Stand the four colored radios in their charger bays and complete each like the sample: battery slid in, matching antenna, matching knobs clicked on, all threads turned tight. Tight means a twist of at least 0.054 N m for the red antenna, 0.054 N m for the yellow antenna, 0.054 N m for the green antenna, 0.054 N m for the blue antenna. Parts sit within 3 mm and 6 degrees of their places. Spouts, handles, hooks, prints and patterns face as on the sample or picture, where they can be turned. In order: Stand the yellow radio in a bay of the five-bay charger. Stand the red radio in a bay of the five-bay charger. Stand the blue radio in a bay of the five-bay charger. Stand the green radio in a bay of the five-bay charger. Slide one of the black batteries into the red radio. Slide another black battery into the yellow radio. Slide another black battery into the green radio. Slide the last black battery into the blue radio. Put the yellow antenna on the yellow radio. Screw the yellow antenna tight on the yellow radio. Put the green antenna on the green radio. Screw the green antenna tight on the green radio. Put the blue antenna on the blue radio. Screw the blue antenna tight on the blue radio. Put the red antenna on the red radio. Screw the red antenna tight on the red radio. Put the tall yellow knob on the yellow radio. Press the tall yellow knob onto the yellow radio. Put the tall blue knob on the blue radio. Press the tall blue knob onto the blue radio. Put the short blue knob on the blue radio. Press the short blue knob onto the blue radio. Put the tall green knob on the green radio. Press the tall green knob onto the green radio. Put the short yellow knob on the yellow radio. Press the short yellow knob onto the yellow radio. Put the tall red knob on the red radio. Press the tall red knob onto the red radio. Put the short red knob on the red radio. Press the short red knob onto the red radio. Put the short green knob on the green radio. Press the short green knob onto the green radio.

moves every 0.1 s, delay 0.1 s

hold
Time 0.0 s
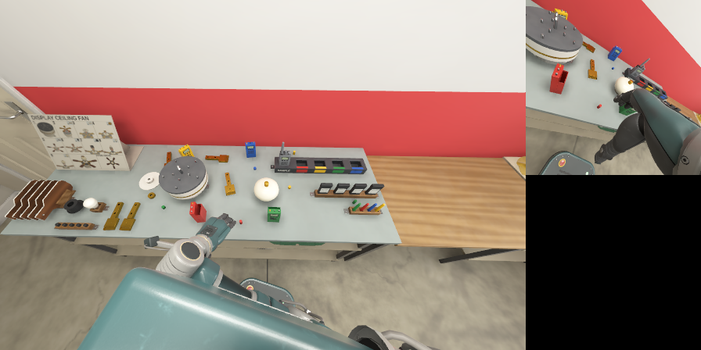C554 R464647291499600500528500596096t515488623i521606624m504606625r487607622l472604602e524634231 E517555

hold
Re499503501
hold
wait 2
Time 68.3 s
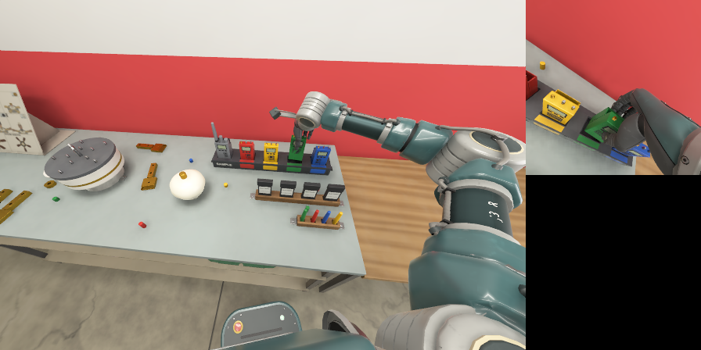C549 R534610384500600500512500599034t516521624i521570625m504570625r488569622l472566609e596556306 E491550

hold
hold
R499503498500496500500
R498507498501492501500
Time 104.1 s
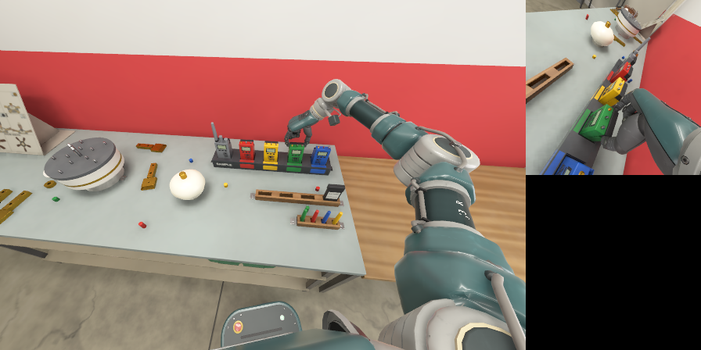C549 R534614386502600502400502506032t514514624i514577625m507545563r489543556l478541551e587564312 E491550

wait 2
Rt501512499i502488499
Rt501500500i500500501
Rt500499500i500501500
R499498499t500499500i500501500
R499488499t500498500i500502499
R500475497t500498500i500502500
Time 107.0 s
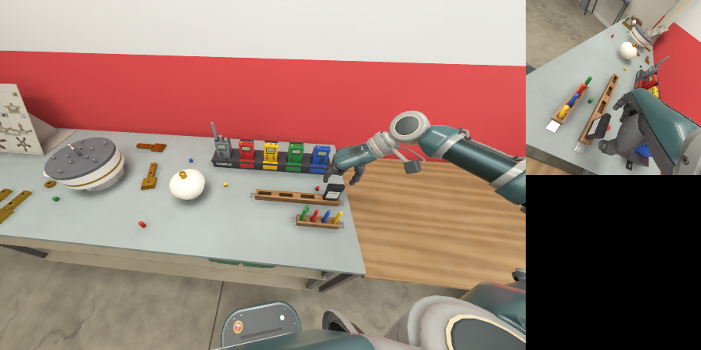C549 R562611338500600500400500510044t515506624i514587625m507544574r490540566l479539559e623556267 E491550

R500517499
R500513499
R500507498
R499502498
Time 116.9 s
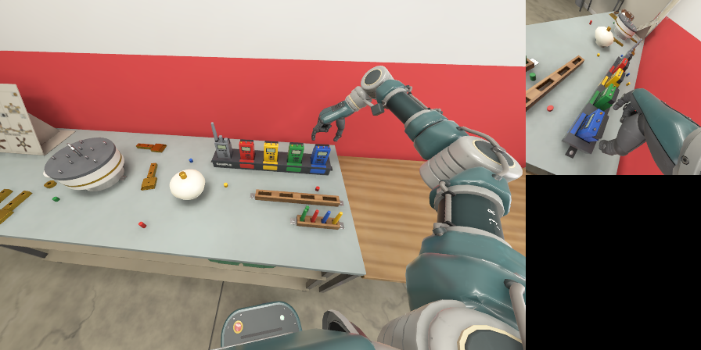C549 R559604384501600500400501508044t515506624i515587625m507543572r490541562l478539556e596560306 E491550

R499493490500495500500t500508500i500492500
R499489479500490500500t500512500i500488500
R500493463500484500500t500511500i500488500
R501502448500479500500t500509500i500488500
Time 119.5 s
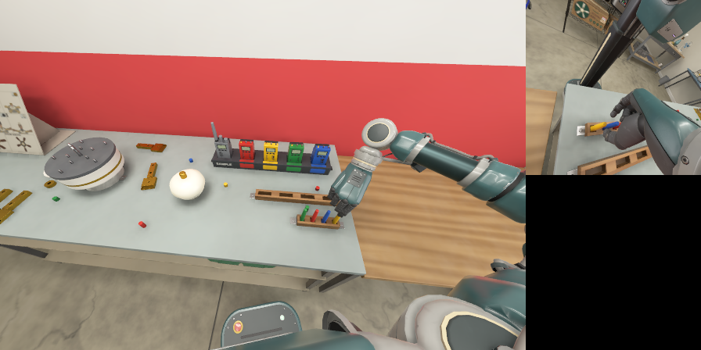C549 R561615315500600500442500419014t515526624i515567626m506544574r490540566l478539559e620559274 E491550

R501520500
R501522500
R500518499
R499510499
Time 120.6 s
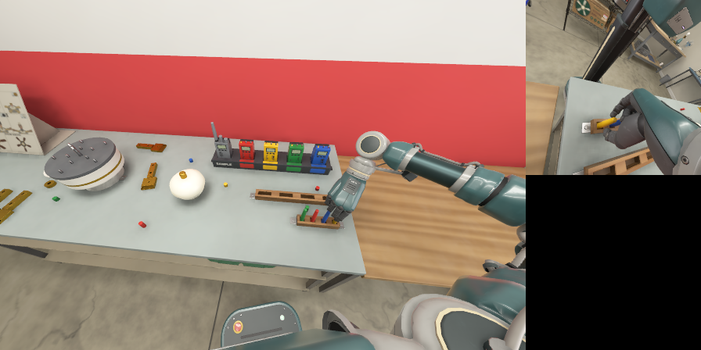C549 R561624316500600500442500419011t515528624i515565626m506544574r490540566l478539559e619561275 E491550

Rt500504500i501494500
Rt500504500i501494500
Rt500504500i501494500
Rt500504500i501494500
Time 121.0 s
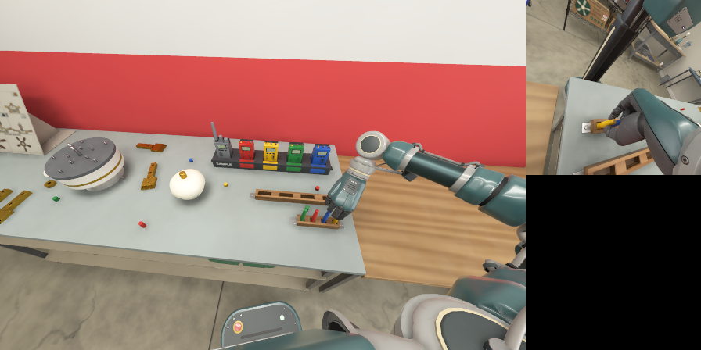C549 R561624316500600500442500419002t515533624i516558626m506544574r490540566l478539559e619561275 E491550

Rt500503499i500495498
Rt501509497i501490496m500500498r500500498l501500498
Rt501514495i502486494m500500497r500500497
Rt501515495m500500497l501501497
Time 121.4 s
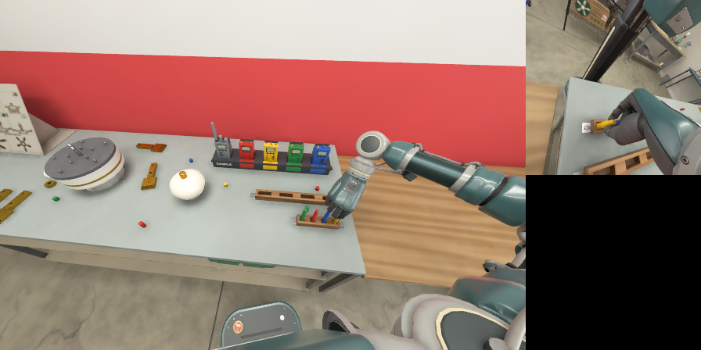C549 R561624316500600500442500419001t515534624i516555626m506544573r490540565l479539558e619561275 E491550

Rt501515495i502485494m500500497r500500497
R499497499t501508498i502492497m500500497r500500497l501500498
R499488499t501507498i501493498m500500497r500500497l500500498
R499476499m500500497r500500497l500500498
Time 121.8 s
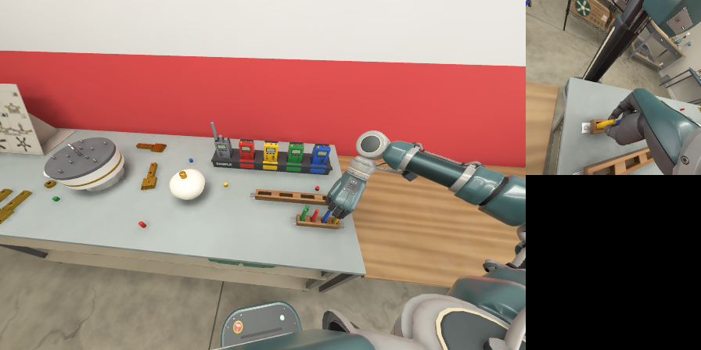C549 R561623316500600500442500419000t515534624i516556626m506544569r490540561l479540555e619561275 E491550

R499465499500503500500t501507498m500500497l500500498
R498457500500506500500m500500497r499501498l500501498
R495447503500509500500
R492439507500511500500i501492497r500502499
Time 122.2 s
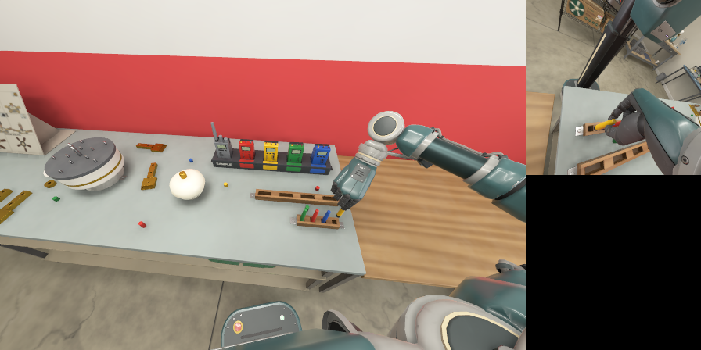C549 R561608316500600500437500422001t515534624i516556626m506544566r490541558l479541553e620558273 E491550

R488436512500512500500
R484438518499512500500t502509498i502490497m500501499r500501499e491491522
R477443526499512500500t502511497i502489496l500501499e485490532
R471449533500513500500t502512496i502488495m500501498r499501499
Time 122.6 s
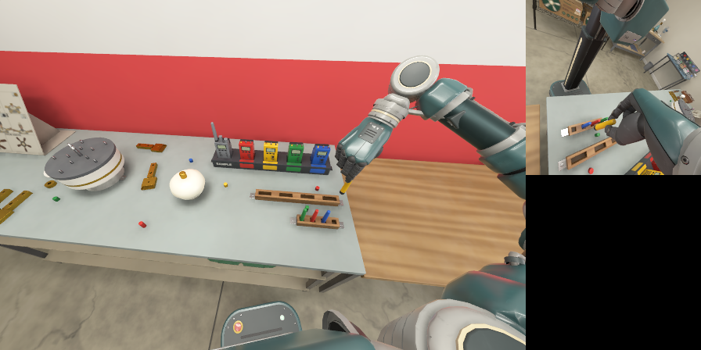C549 R557585321500600500426500432001t515534624i516556626m506544565r490542558l479541552e618555278 E491550

R466459539500513499500t502514496i502486495r500501499
R462468544500512500500t502515495i503485494r500501499l500500499
R459478548500512500500
R457487550501512500500i502485494e461487539
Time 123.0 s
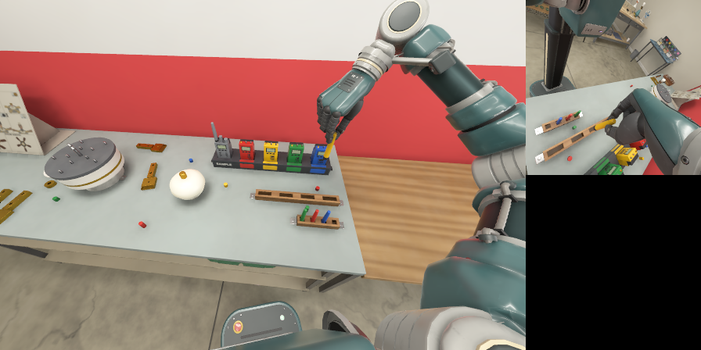C549 R541565340500600499414499449000t515535624i517555626m506545563r490543556l478542551e607551296 E491550

R456495551501513500500
R457501551501513500500
R457508552501513500500
R457512551501512500500
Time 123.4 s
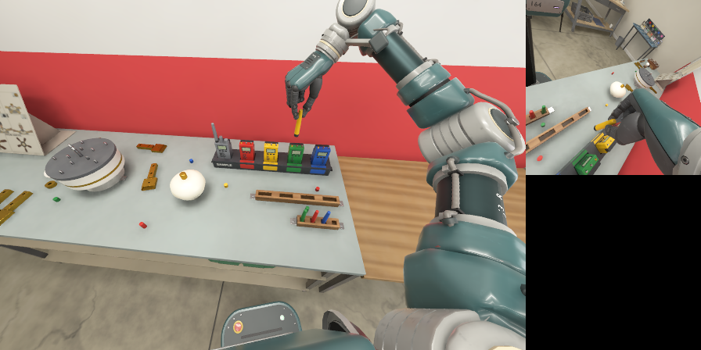C549 R526564359500600499407499463000t515535624i516555626m506545563r490543556l478542551e589548311 E491550

R460522548501512499500e453499522
R464532543502512499500e459503517
R474542532502512499500
R484547520502511500500
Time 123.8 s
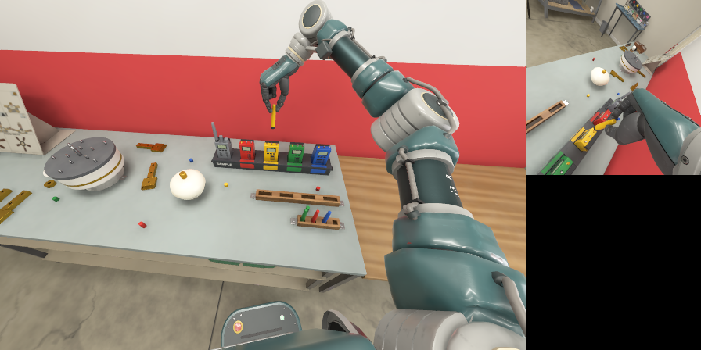C549 R507574381500600499402500482000t515535624i516555626m506545563r490543556l478542551e570546320 E491550

R494543509501507500500
R499531502501504500500
R499515499t502512496i502488495
R499505498t502508498i501492498
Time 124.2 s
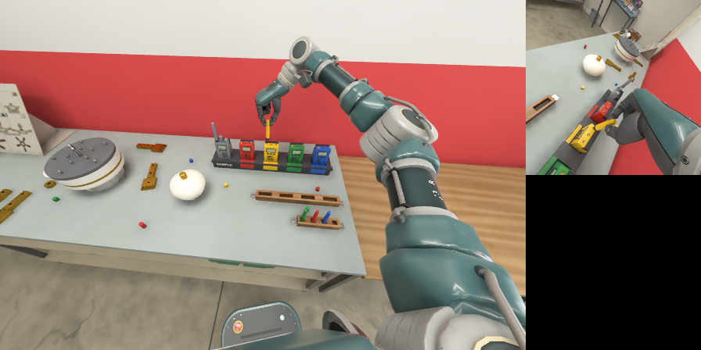C549 R505589385500600499400500492000t515535624i516555626m506545563r490543556l478542551e568554321 E491550

Rt502506498i501493498l501500501
Rm500499501r500499501
Rm500499502
Rl500499501
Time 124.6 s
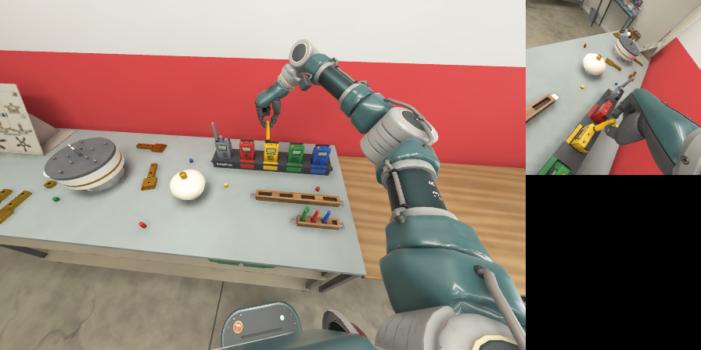C549 R505590385500600499400500492001t516534624i516556626m506545563r490543557l479542552e568555321 E491550

hold
hold
R497503498
R495506498501500500500
R495506498501499500500
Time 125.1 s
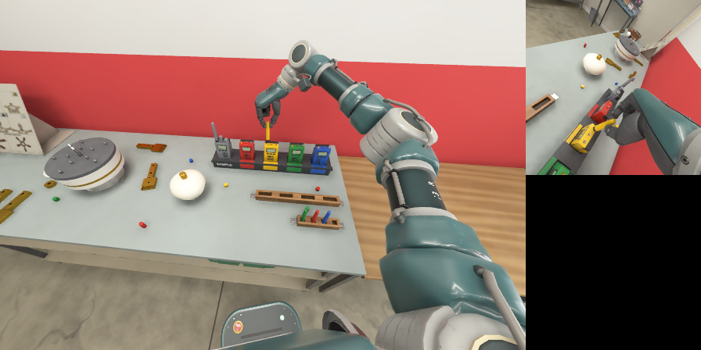C549 R504591385500600500400500492001t516534624i516556626m506544565r490542557l478541552e568555321 E491550

R498505498500497500500
R499504498500492500500
R499503498500488500500
R499502498500485500500
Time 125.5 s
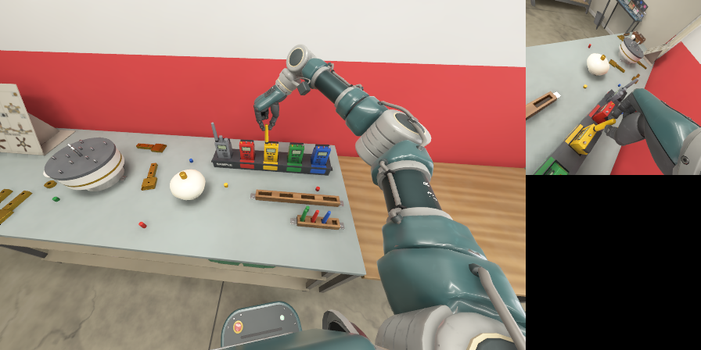C549 R503593385500600500401500484001t516534624i516556626m506544565r490542557l478541552e567557322 E491550

R498502498500483500500
R499502498500484500500
R499502497500487500500
Rt500509498i502492497
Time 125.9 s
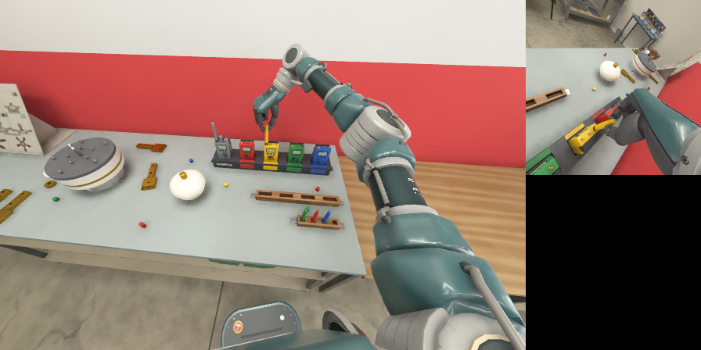C549 R504594385500600500408500462001t516534624i516555626m506544565r490542557l478541552e558556324 E491550

R499501498500498499500t500510497i502490496m500500499l500501500
Rt500512497i502489496r500501499l500501499
Rt500513496i502488495m500501498
Rt500514495i502486495
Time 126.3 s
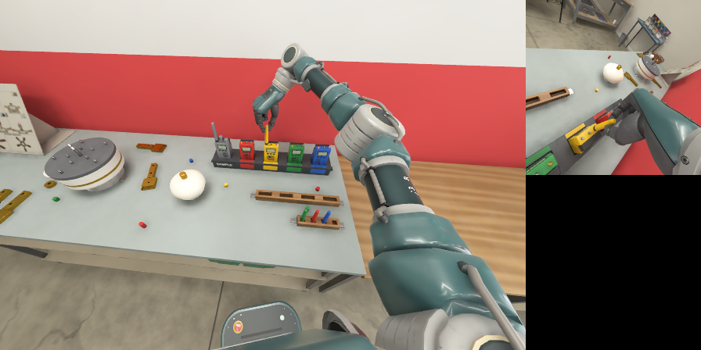C549 R503594385500600500409500458000t516534624i517555626m506545564r490543557l478542551e555555324 E491550

Rt500515495
hold
Ri502485494
R500501498500501500500
R501501498500504500500
R501501498500510500500e515500498
R501501498500521500500
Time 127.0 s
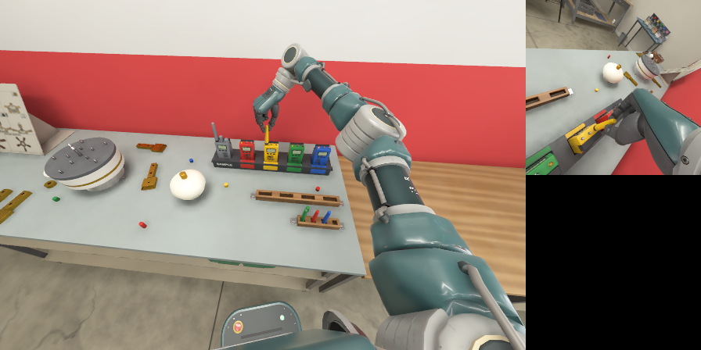C549 R504594384500600500408500460000t516535624i516555626m506545563r490543556l478542551e557556324 E491550

R501501499500533499500
R501501499500543500500
R500501499501548500500
R500501498501549500500
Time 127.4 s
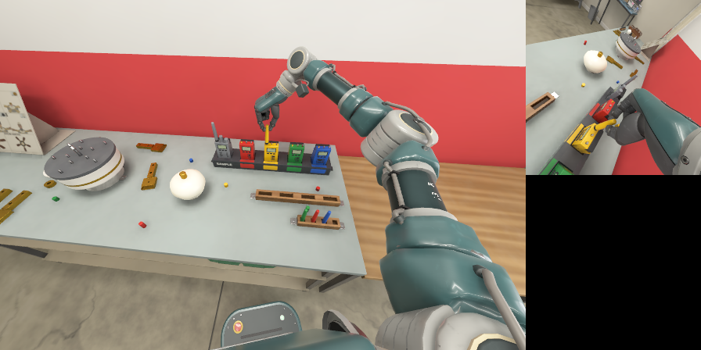C549 R504594385501600500400501501000t514535624i516555626m506545563r490543556l478542551e572557320 E491550

R499501499501548501500e528488487
R499501499501547501500
R499501498500546500500t504514496e508494496
R499501498500547500500
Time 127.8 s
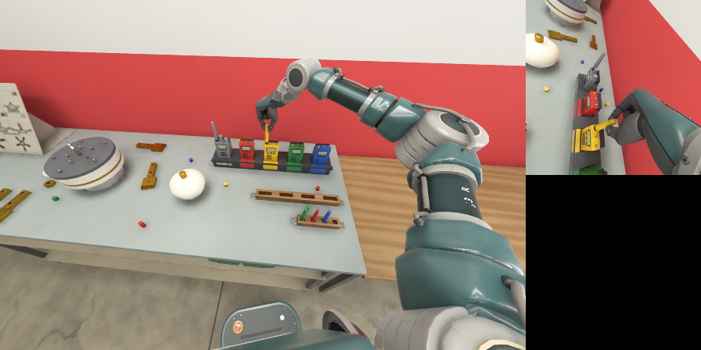C549 R504593385501600500424501565000t513535624i516555626m506545563r490543556l478542551e583552315 E491550

R499501499501549500500
R499501498501550500500
R498501498501551500500
R498501498500551500500
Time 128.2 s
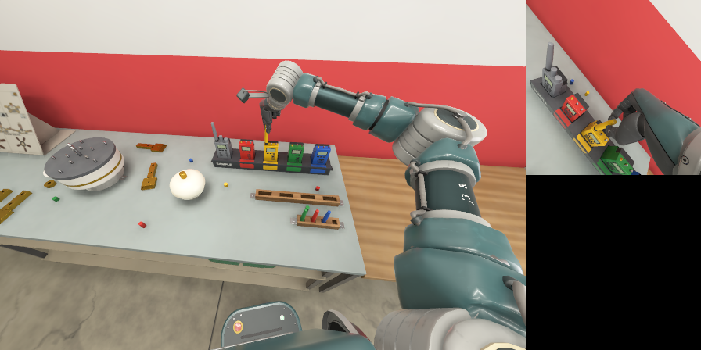C549 R504594385500600500484500599000t514535624i516555626m506545563r490543556l478542551e580551317 E491550

R498501498500551500500e459493515
R499501498500550499500
R499500498500550499500t505515495i502486495
R499501498499550500500e451494510
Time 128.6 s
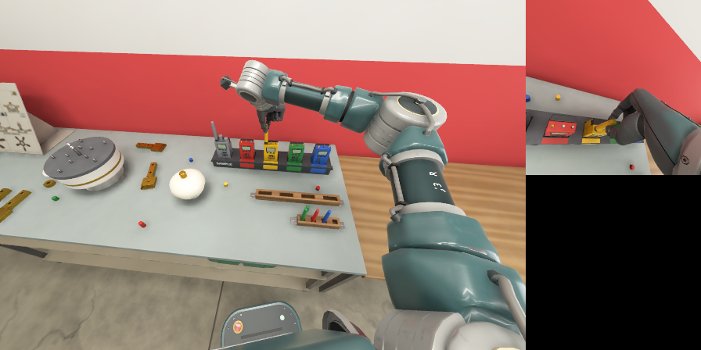C549 R504593385500600500554500584000t514535624i516555625m506545563r490543556l478542551e564548322 E491550

R498502497499551500500e448480506
R499501497500547499500e452476501
R499500498500540499500e456485499
R499500499499526500500
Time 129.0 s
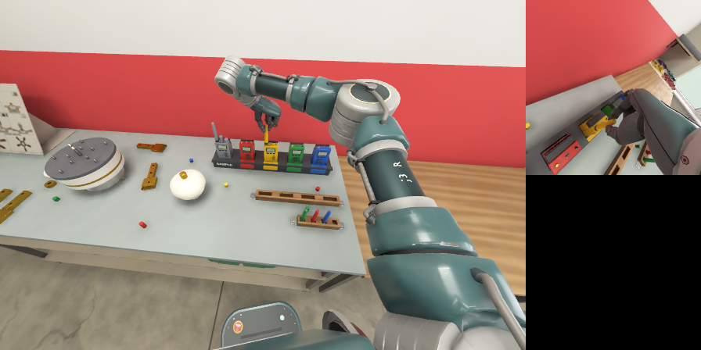C549 R505594385500600501596500528000t514535624i516555626m506545563r490543556l478542551e545542325 E491550

R499500498499512500500
R500501497500503500500t505512496i502488495
R499501498t505514496i502487495
hold
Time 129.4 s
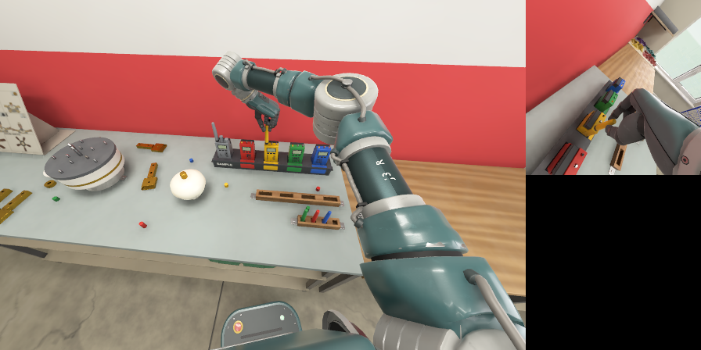C549 R505594384501600500600499504000t514535624i516555626m506545563r490543556l478542551e538541324 E491550

R498500499500498500500t502507498i501493498
R498500499500496500500t499500500i500500501
R499501499501489501500t500499500i500501500
R500500499504480501500t500498500i500501499e523486498
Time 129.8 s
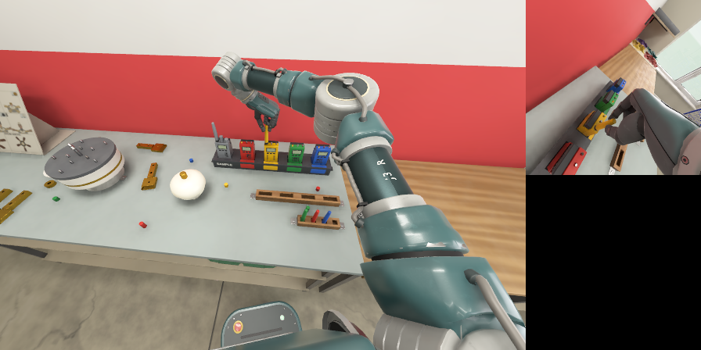C549 R505594384501600500600499507001t514535624i516557627m506545563r490543556l478542551e538541324 E491550

R501499498506467502500t500497500i500501499e538478495
R501499497506455502500t500497500i500504499
R501502498505448503500t500492499i498516498m500499505r500498504l500500502
R500505499504446504500i499513497m500499504r500499504l501498505
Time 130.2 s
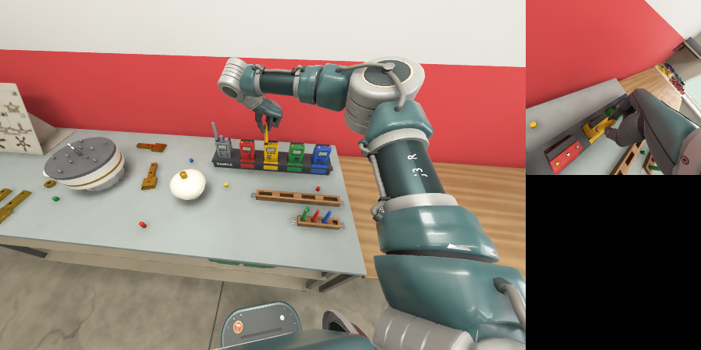C549 R505594384497600506587500550005t514531625i516557627m506545563r490543556l478542551e554534322 E491550

R500508499503446504500t500497500i499508499m500499507r500499504l500499503
R500509500502446504500t501501501i500500501m500500504r500500504l501498505e551514483
R500508500501449503500i500498501m500501504e541515484
R499507500500453502500m500500502e528513488
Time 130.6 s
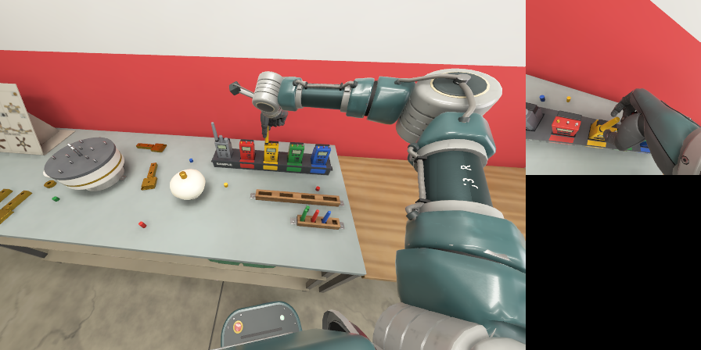C549 R505597384486599503526500597016t514525624i515569625m507544570r490541562l478540556e577538316 E491550

R499507501500456501500t500501500m500500502r500500502l500500502
R499506502500459500500m500500502
R499506501500462500500r500499501
R498506501500463501500m500500502r500499501
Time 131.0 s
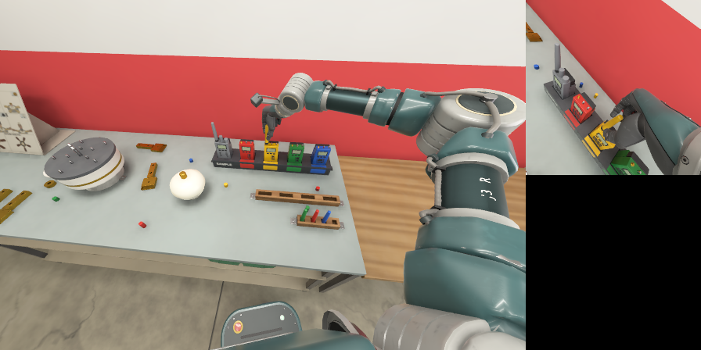C549 R504600384487599494461501592014t515527625i515567625m507544572r490541565l478539559e585543313 E491550

R498506500500462501500e491530507
R498506499500461500500
R499506499501458499500e471541513
R498505499501452500500e455534518
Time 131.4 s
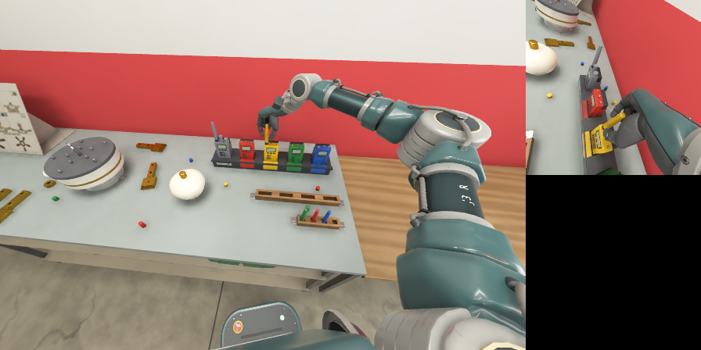C549 R504602385491599487419501559014t515527625i515567625m507544574r490540566l478539560e582553315 E491550

R499507498499451500500
R497502498500457500500
R497499497500469500500
R499498497500485499500
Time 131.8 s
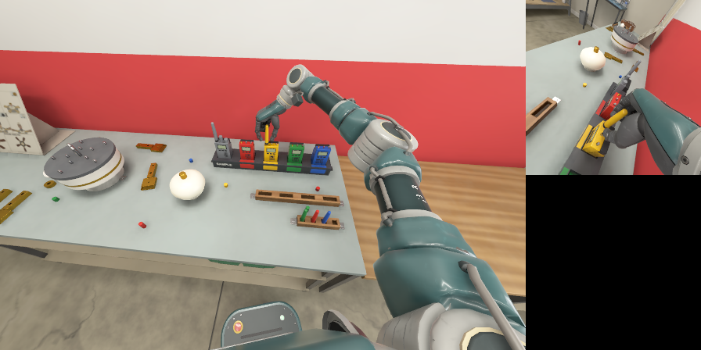C549 R504605385500599484400500497014t515527625i515567625m507544574r490540566l478539560e562562322 E491550

hold
R501499498501500499500
hold
hold
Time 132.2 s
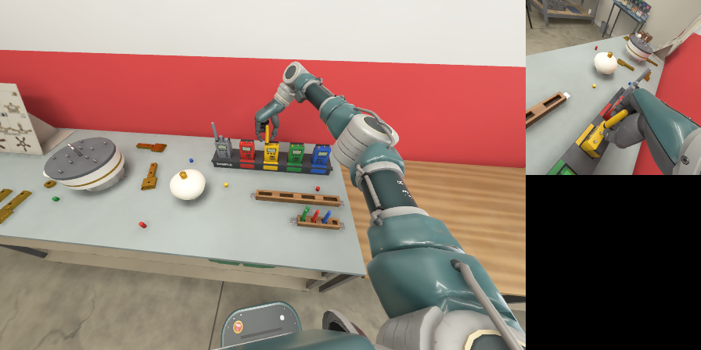C549 R504605385503599484401500483014t515527625i515567625m507544574r490540566l478539560e555560324 E491550

R499499498t500506500i500495500
R501498498
Rt500506500i501494500
Rt500506500i501494500
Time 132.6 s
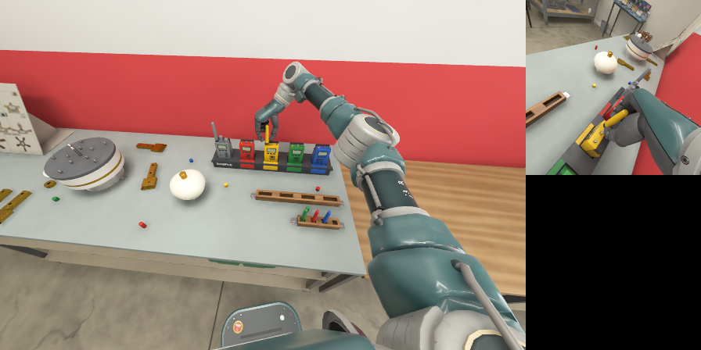C549 R505605385503599485401500484008t515531625i515564626m507544574r490540566l478539560e556560324 E491550

R499500497500501500500t500505500i501494500
R499500498500502500500t500506500i500499500
R500500498500508500500t500505498i500495498
R500501498500517500500t501511496i501489496m500499498r500500498l501500498
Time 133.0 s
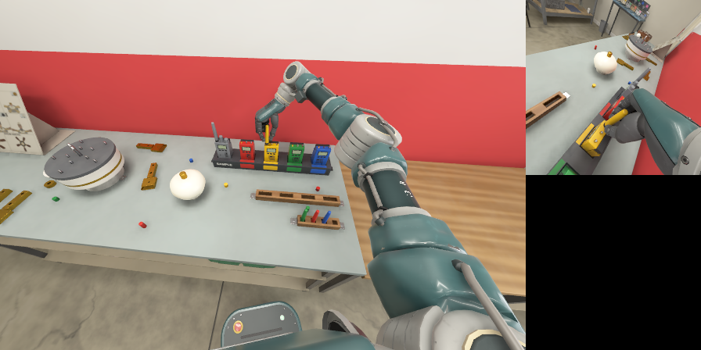C549 R505604385503599485401500485002t515535625i516560626m507544574r490540566l478539560e557560324 E491550

R501502498501528500500t502515494i503483494m500500497r500500497e541506489
R501501499501538500500t503516494m500500497l501500497
R501501499500544500500m500500497r500500497
R501501498500546501500m500500497r500500497l501500497
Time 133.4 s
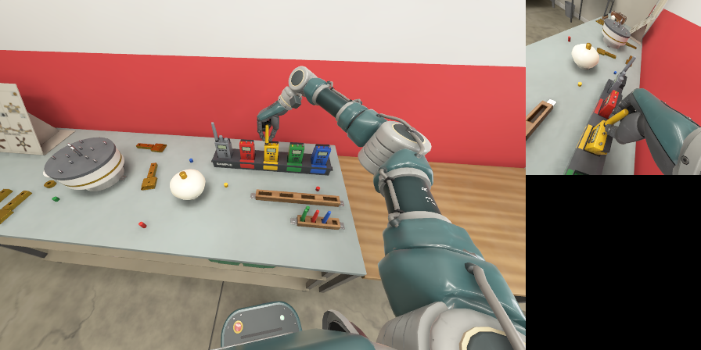C549 R505605384498599485401501515000t515536624i516559625m507544572r490540563l479539558e572562319 E491550

R501501498501545501500m500500497e531489486
R500500498501543500500m500500497r500500497l500500498
R500501498500541500500m500500497l500500498e511493494
R500501498500542500500
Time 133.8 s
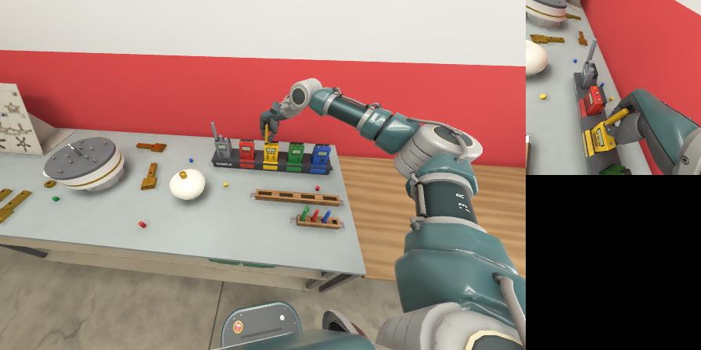C549 R505605385489599490436500577000t515536624i516559625m507544568r491540560l479539554e586558313 E491550

R500500498500543500500m500500497r499501498l500501498
R499500498500546500500
R499500498500550500500
R499500498500553500500m500501498r500501499l500501499
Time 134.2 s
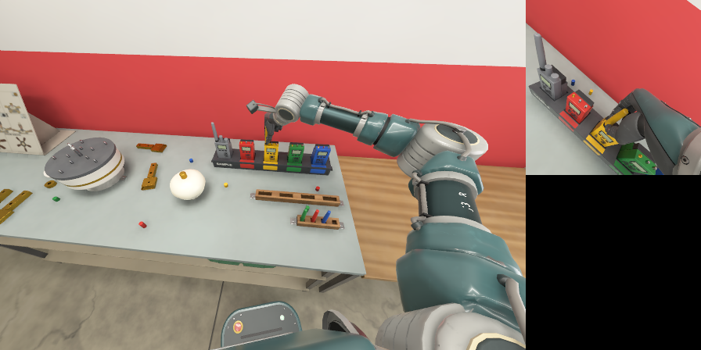C549 R505605384484599499492500600000t515536624i516559625m507544564r490541557l479540552e585557314 E491550

R498500498500554500500e458500519
R498500498500554500500
R498500497500554499500r500502499l500501499e447502517
R498501497499554499500e445499514
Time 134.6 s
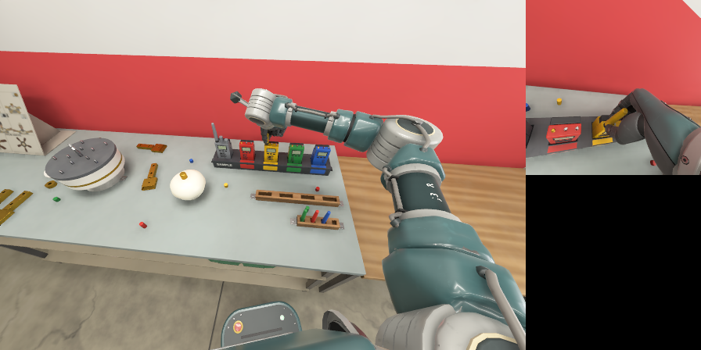C549 R505606385487599511564500577001t515536624i516558625m507545563r490542556l478541551e569558321 E491550

R498501497499554500500
R498501497499549500500
R498501497499541500500
R499500497499528500500
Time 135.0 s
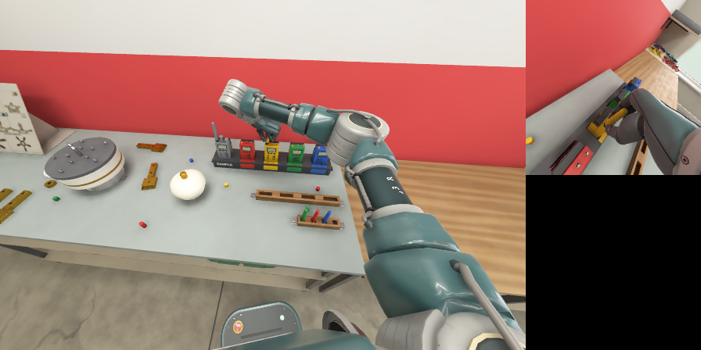C549 R505605384498599517599500513001t514536624i516558625m507545562r490543556l478542551e548559325 E491550

Re483475500
R500500499499503500500t504511497i501490497
Rt504513496i501489496
Rt504515495i502487495
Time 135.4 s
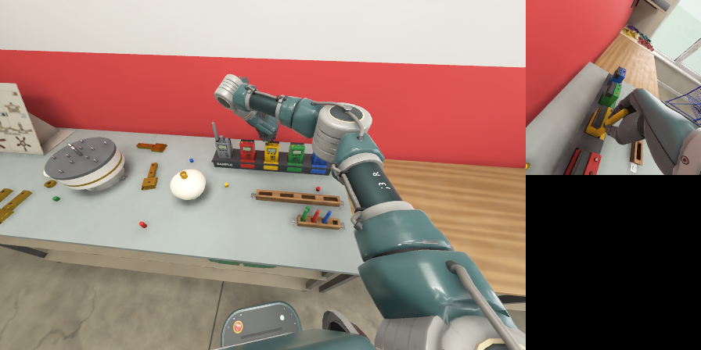C549 R505605384502599516599500488001t515535624i516558625m507545562r490543556l478542551e541555325 E491550

Rt503516495i502486495
R500500498500499500500t501508498i501494498
R500500499500497500500t500499500i500501500
R500499499500489500500
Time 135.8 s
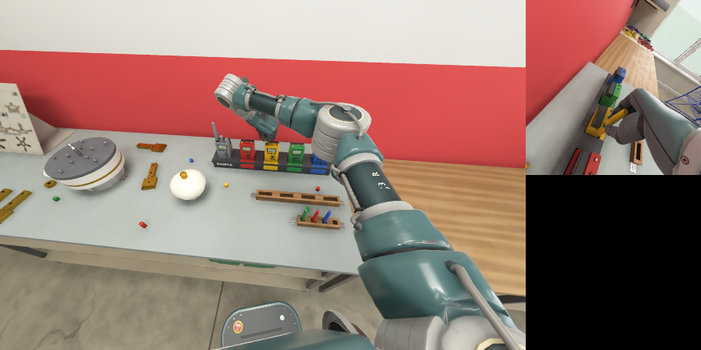C549 R505605384502599516599500488002t515535625i516558625m507545562r490543556l478542551e541555325 E491550

R500499499500480500500t500499500i500502500
R500499499501468500500t500498500i499502500
R500499500501458500500t500497500i499503500
R501499499500452500500t500493499i499506500m500500502r500499502l500499501
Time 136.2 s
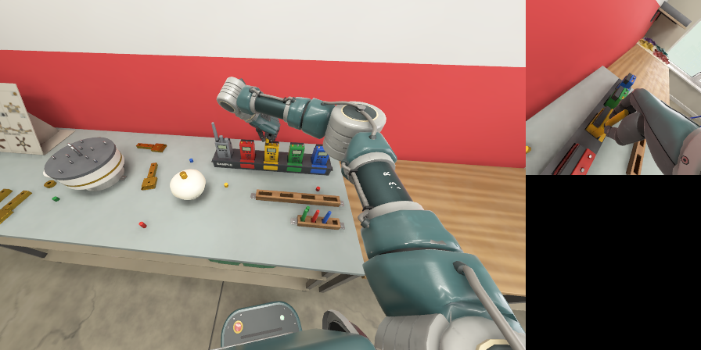C549 R505605384497599516599500516005t515532625i516560625m507545562r490543556l478542551e550554325 E491550

R500499499500450499500t500495500m500499507r500498506l501498505
R500499500500449499500t500497500m500499505r500498504l500498504
R500499501500450500500m499499507r500498506l501499506
R500499501500450500500m499500505r500499505
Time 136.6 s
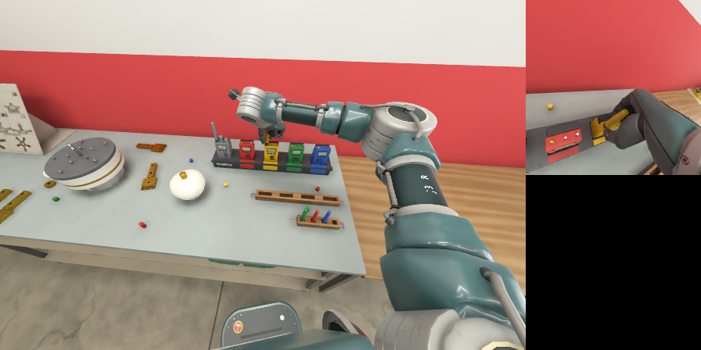C549 R505605384488599510563500577013t515527625i515566625m507544568r490541560l478540554e569552321 E491550

R499499500500450500500m500500505l501500504
R499499500500452500500m500500502r500500502l500500502
R499499501500456501500m500500502r500500501
R499499501500459501500
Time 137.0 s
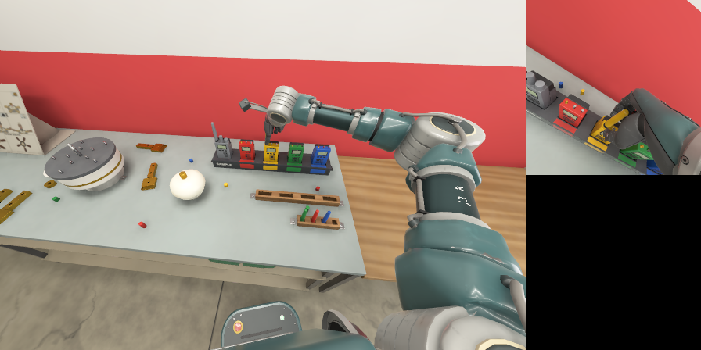C549 R505605384486599500496500600013t515527625i515567625m506544573r490540565l479539559e584554314 E491550

R499499501500462501500
R499499501500463500500
R498499500500462500500e490491507
R497499499500460500500e482502511
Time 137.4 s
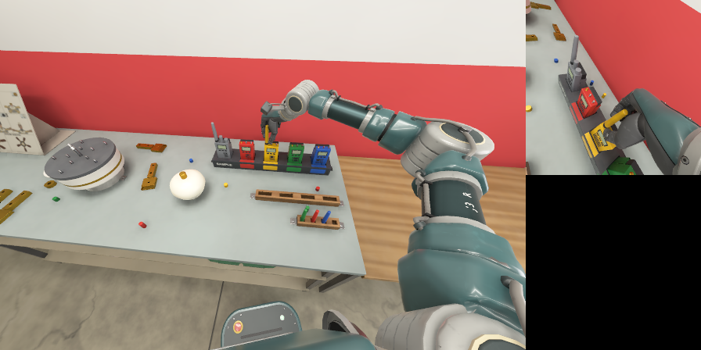C549 R505605385488599491443500582013t515527625i515567625m506543574r490540566l479539559e586557313 E491550

R498497500500458500500e473521513
R498502498499454500500
R498501498500452500500
R497499497501456500500
